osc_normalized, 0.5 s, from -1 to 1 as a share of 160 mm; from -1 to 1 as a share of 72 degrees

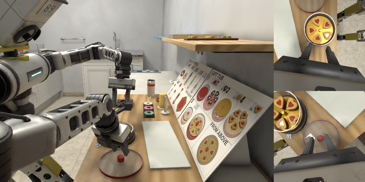R 404 -129 53, 24 35 -91, 82 -58 0, 36. L 401 104 121, -10 -27 -96, -93 36 0, 46. Base. Camera 424 -673 424, 6 95 -29, 100 -7 0

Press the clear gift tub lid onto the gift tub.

[0.000, 0.000, 0.000, 0.000, 0.000, 0.000, 0.34, 0.316, 0.521, -0.002, -0.140, 0.002, 0.511, 0.16, 0.000, 0.000, 0.000]
